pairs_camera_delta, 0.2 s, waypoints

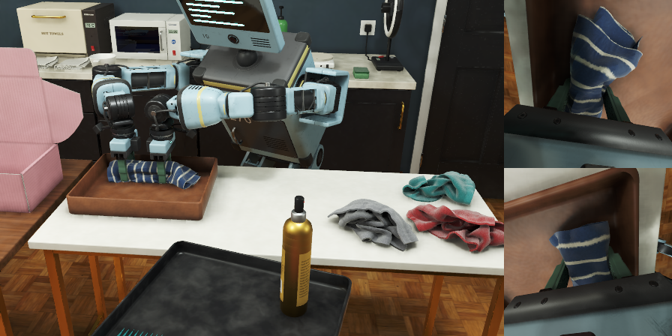R -376 13 1502, 0 90 44, 11 -43 89, 57. L -260 19 1488, -1 90 43, -10 43 -90, 53. Base. Camera 1477, 1 -90 -43

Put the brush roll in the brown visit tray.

R: position x=+0 y=+0 z=-1 rotation rx=-0.1 ry=+0.1 rz=+0.0 grip=+26 | L: position x=+0 y=+0 z=-1 grip=+26 | base forward=+0 left=+0 turn_left=+0.0
